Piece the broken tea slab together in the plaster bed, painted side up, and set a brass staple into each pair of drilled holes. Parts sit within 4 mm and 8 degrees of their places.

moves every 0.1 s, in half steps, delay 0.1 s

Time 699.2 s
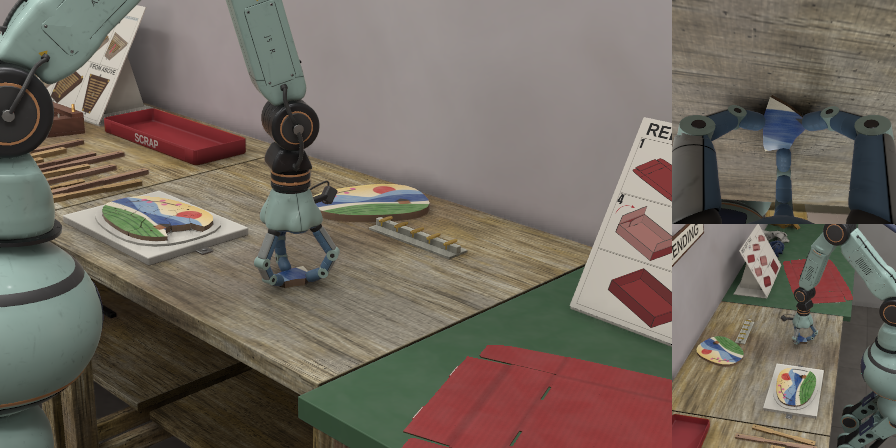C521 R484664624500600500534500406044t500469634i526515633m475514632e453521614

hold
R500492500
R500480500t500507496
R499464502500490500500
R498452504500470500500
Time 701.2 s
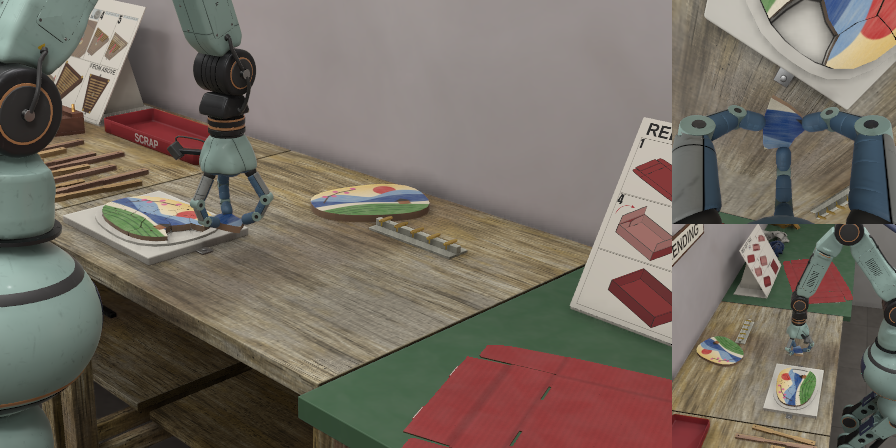C521 R457651654500600499567501575043t500469633i525515633m475514633e432511625

R452500534502424501500
R451502531502424501500i493492496
R452504529500424500500
R455510527499428502500
R460514522499438502500
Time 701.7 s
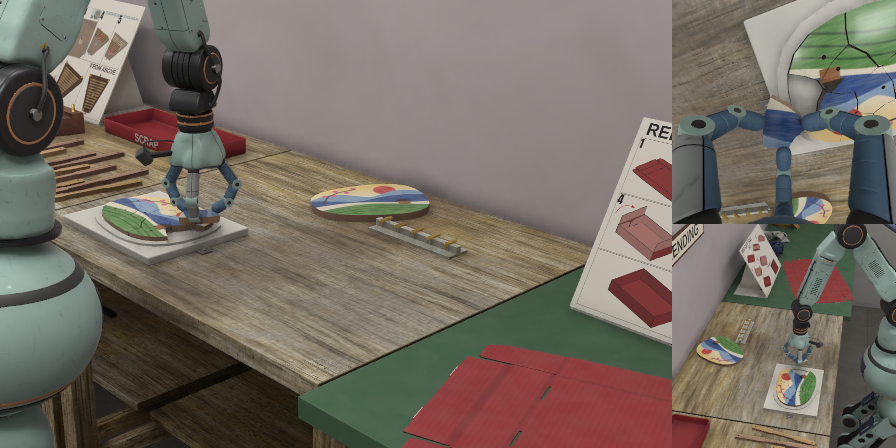C521 R445652662501600500506500600043t500469633i526515633m475514632e426511630

R467518517500454500500
R476518512502472501500
R485514508502486501500
R492506503
hold
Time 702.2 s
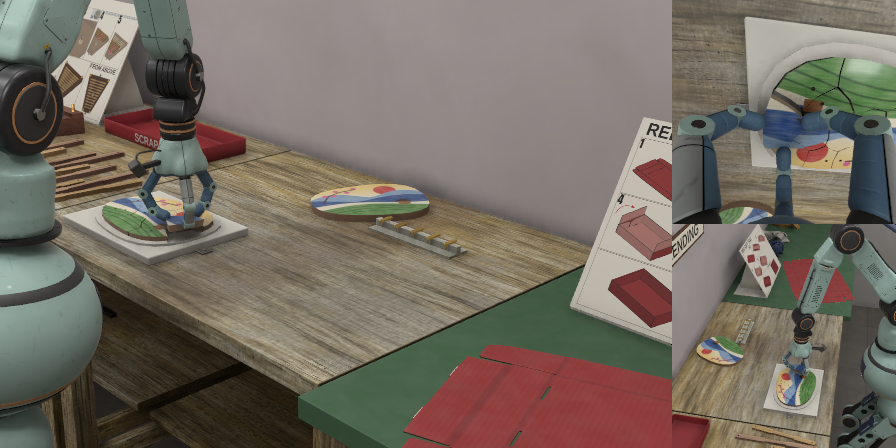C521 R437656666501600500468500595043t500469633i526515633m476514632e424513636

hold
hold
hold
R503502499501500498500
R503502499506498492500
R500504500506498492500
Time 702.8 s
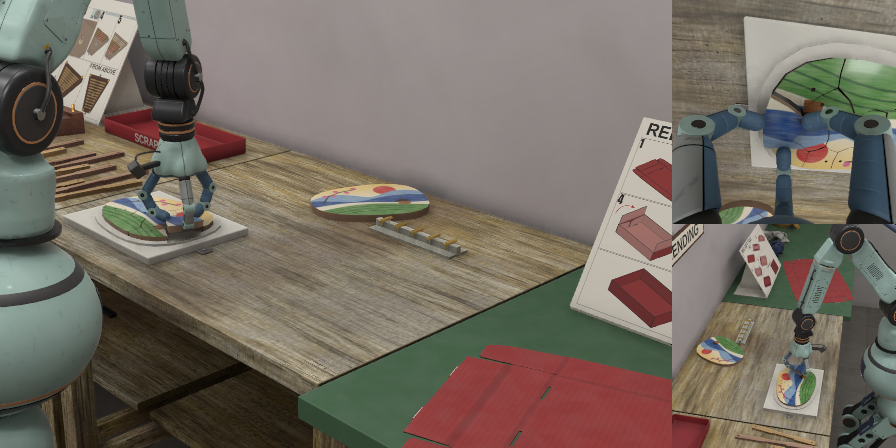C521 R437656666502600501468500595043t500469633i526515633m476514632e424513636

R499508502
R499510502
R499508502502500501500
R497506501503500504500
R498504499505500507500i493492496m507495496
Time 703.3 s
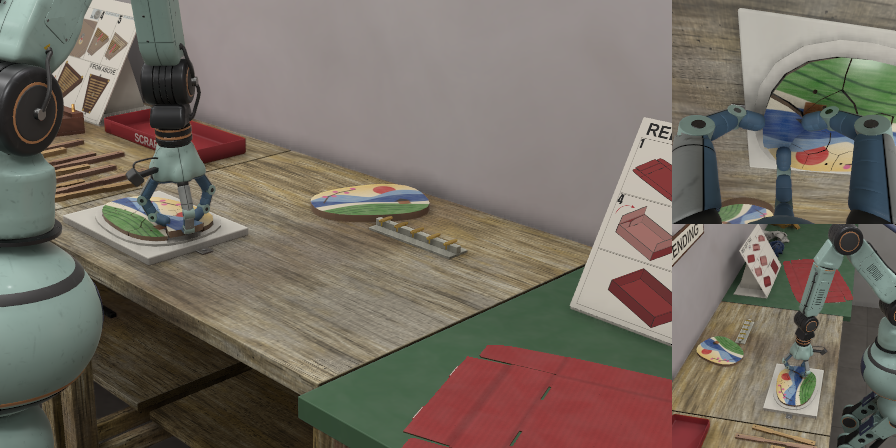C521 R437658667504600504467498595043t500469633i526515633m476514632e424514637

R501504498506500510500
R503504499506500510500
R502502501505500507500
hold
R500500500502500501500
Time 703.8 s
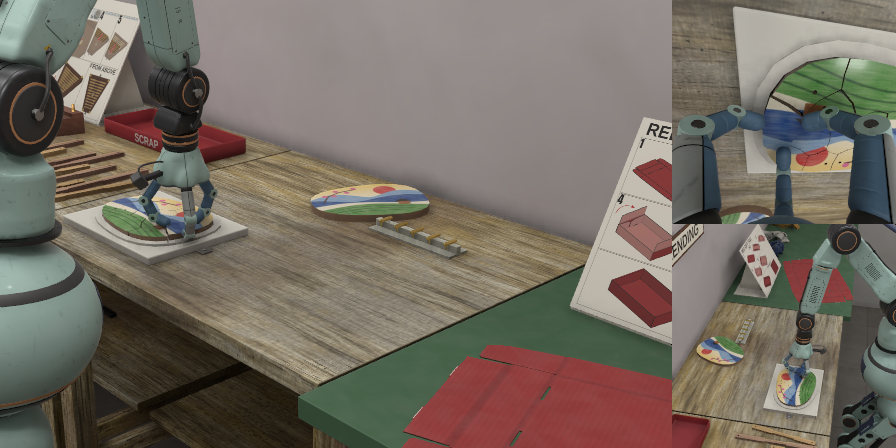C521 R437659667497600509468490594043t500469633i526514633m475514632e427515636

hold
hold
hold
R500498500t500504498i496496498m503498498
R500496500t500501500i499500500m501500500
R500496500t500498503i502501500m498501500
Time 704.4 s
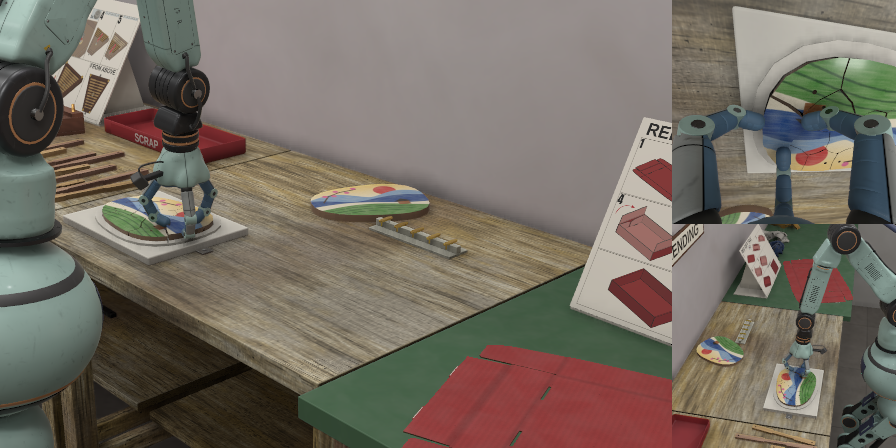C521 R437659667497599510468490594043t500469633i526514633m475513632e427515636

R500494500t500498502
R503484499t500499501m498501500
R510472498500502500500t500500499i502501502m497502502
R534466495498510499500
R562470493496520500500i501501501m498502501
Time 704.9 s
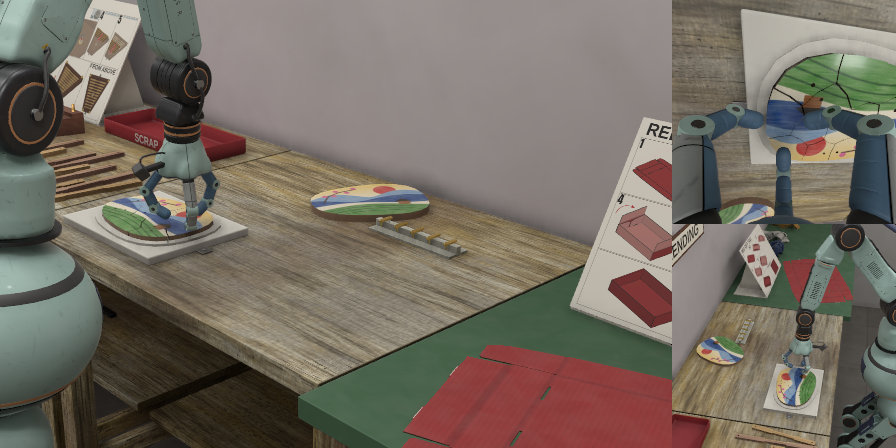C521 R439654666497599509470490595048t500467634i528516634m473515633e426512633

R590482490496536500500
R614494488495548497500
R622500485494554495500
R622500485494554495500
R623500486495554493500
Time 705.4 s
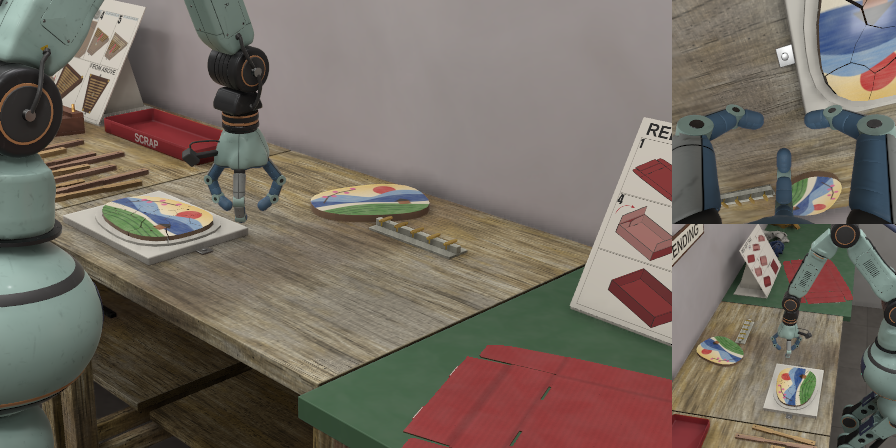C521 R466651663501600505509495599050t500467634i529516634m471517634e434513628

R623502486493554492500
R621502487493554492500
R621500487494554490500
R623500486495554488500
R623502486496554489500
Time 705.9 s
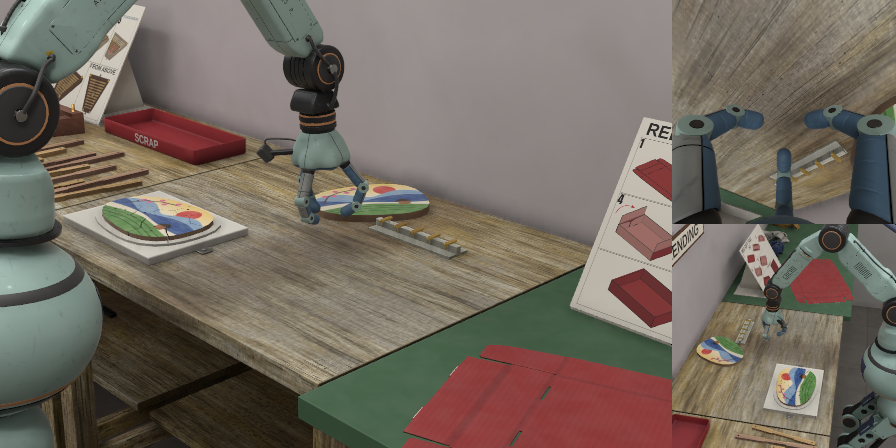C521 R500651658508600497557498582050t500467634i529516634m471517634e447523627

R623502488496554489500
R623500488495554488500
R621500487496554487500
R618504488496552487500
R602516489497544487500
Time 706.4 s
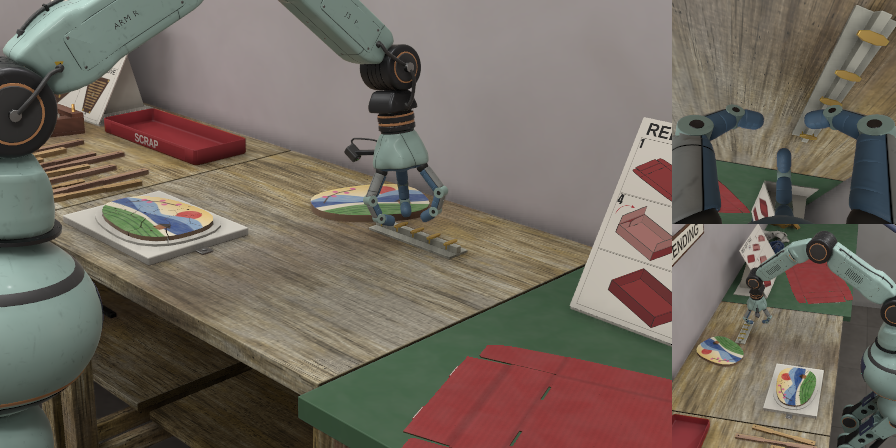C521 R534651654513598487590494544050t500467634i529516634m471517634e461539628

R580528493498534490500
R554528496499520493500
R530524499498508495500
R513514500
hold
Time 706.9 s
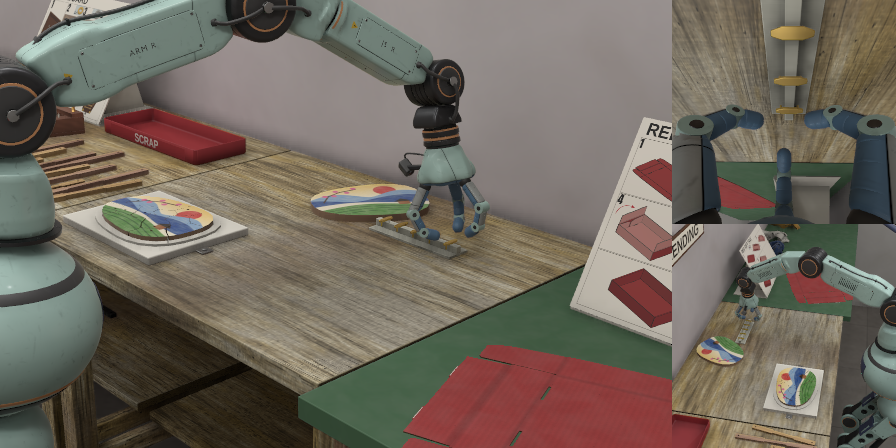C521 R550656652515597482597489523050t500467634i529516634m471517634e471559628

hold
hold
hold
R501504503t500502499i498499499m502499499
R504510504502500501500t500504498i495497498m505497498
R504514504t500501499i498499499m502499499
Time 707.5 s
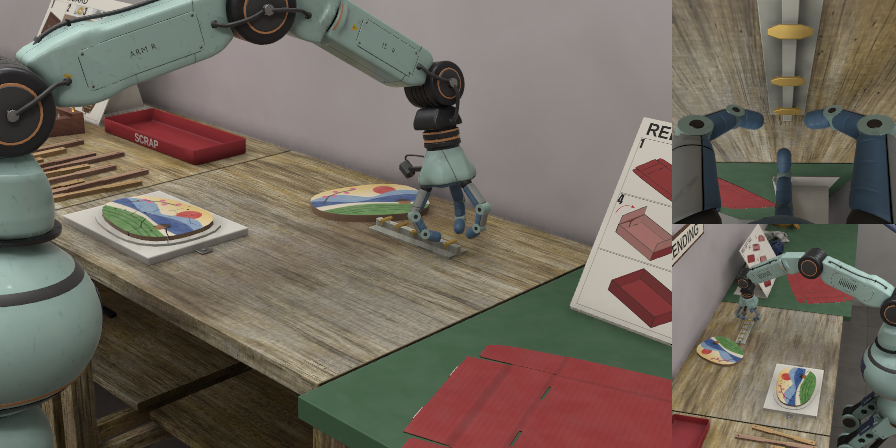C521 R551657652516597482597489523049t500468634i529516634m471517634e471560628

R504516502t500503499i496498499m504497499
R500516500501500498500t500499501i498499499m502499499
R500514500t500502500i495497498m505497498
R500506500t500499500i501501500m499501500
R500502500
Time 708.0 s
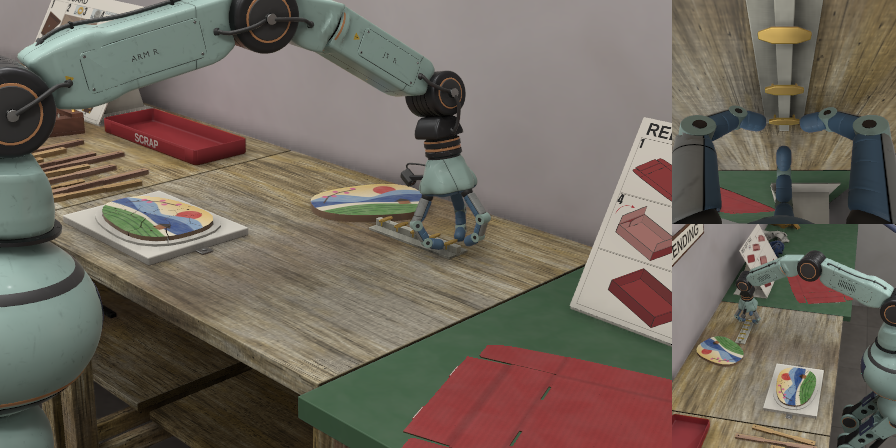C521 R551661653516597483597488523040t500470633i524513632m476514632e472563629

Rm497502501
hold
Rt500503500i496498500m504498500
hold
Rt500505500
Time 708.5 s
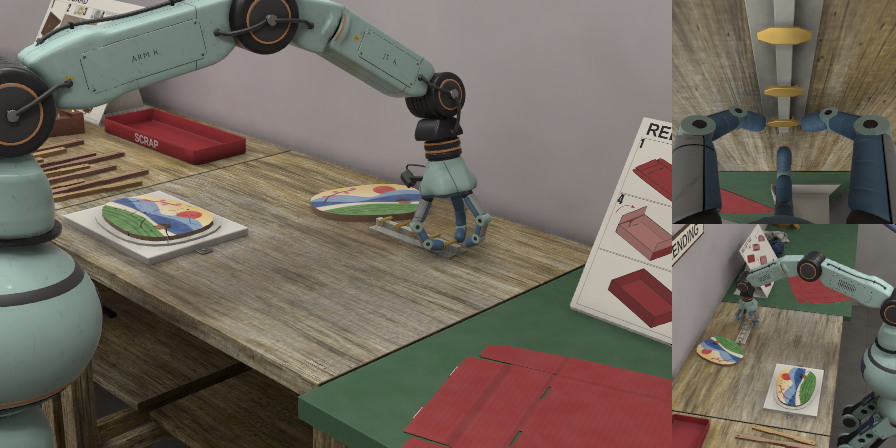C521 R551662653516597483597488523040t500471633i524514632m476514632e472563629

Rt500505500i497498500m503498500
Rt500500499i499499500m500499500
Rt500501499i496497498m503498499
hold
Rt500503499i496497498m503498499
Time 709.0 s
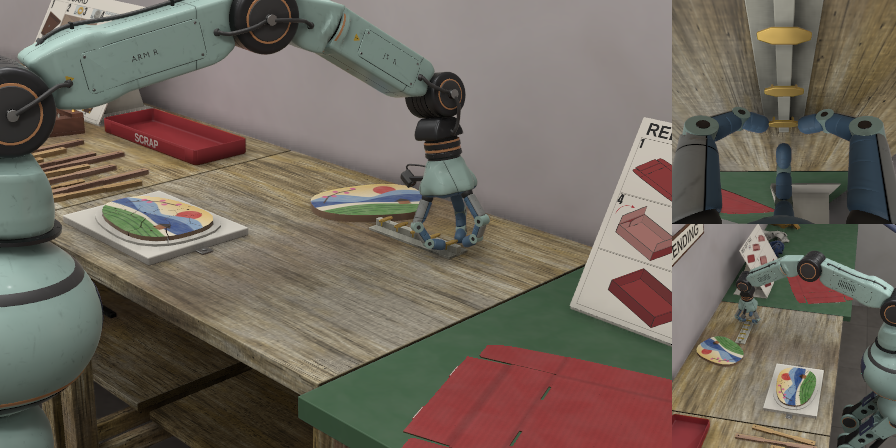C521 R551662653516597483597488523033t500473632i521513632m480511632e472563629

Rt500504499m502499499
R500494500i497497499m502499499
R500486500i497496499
R500476500
R495468502
